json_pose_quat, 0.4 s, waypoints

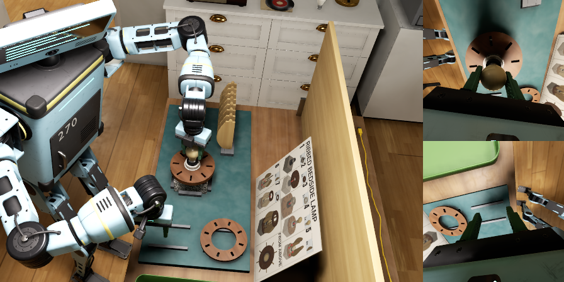R 486 -188 161, 0 2 -100, -93 -36 -1, 56. L 452 132 174, -1 0 -100, 100 1 -1, 49. Base. Camera 860 -719 1282, -25 62 -74, 91 42 5
{"right": {"position": [0.486, -0.188, 0.161], "rotation": [0.007, -0.824, 0.566, 0.003], "gripper": 0.056}, "left": {"position": [0.452, 0.132, 0.174], "rotation": [0.003, -0.705, -0.709, 0.001], "gripper": 0.049}, "base": [0.000, 0.000, 0.000]}

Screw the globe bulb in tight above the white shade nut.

{"right": {"position": [0.486, -0.187, 0.161]}, "left": {"position": [0.453, 0.133, 0.174], "rotation": [0.003, -0.910, -0.415, 0.000], "gripper": 0.044}}
